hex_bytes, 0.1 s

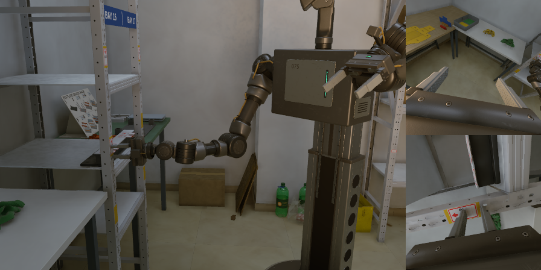R -354 423 1388, -100 5 8, 5 100 0, 31. L 357 116 919, -77 58 -28, -34 0 94, 110. Base. Camera 1380, 0 25 97, 100 0 0

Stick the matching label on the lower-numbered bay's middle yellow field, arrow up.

8027F97DA800800800B71800800800800800800000800800800
